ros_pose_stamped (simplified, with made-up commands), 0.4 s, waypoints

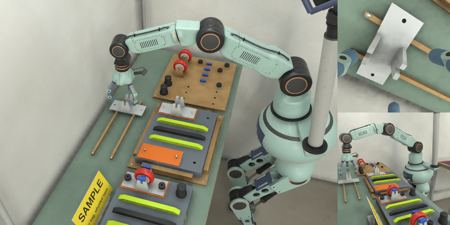R 645 -16 83, 0 0 -100, 21 98 0, 99, tips 0 -58 147, 50 29 147, -50 29 147. Base. Camera 384 1141 1074, 5 -73 -68, -100 -7 1
pose: {position: {x: 0.6449, y: -0.0162, z: 0.0834}, orientation: {x: -0.106, y: -0.994, z: -0.001, w: 0.002}}
gripper: {position: 0.0994}
thumb: {thumb_x: 0.0000, thumb_y: -0.0579, thumb_z: 0.1466}
index: {index_x: 0.0499, index_y: 0.0285, index_z: 0.1469}
middle: {middle_x: -0.0499, middle_y: 0.0289, middle_z: 0.1466}
base: {forward: 0.0000, left: 0.0000, turn_left: 0.000}

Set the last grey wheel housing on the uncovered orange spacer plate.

pose: {position: {x: 0.6440, y: -0.0172, z: 0.0338}, orientation: {x: -0.106, y: -0.994, z: -0.001, w: 0.002}}
thumb: {thumb_x: 0.0000, thumb_y: -0.0576, thumb_z: 0.1466}
index: {index_x: 0.0503, index_y: 0.0286, index_z: 0.1469}
middle: {middle_x: -0.0498, middle_y: 0.0294, middle_z: 0.1465}
base: {forward: 0.0000, left: 0.0001, turn_left: 0.000}
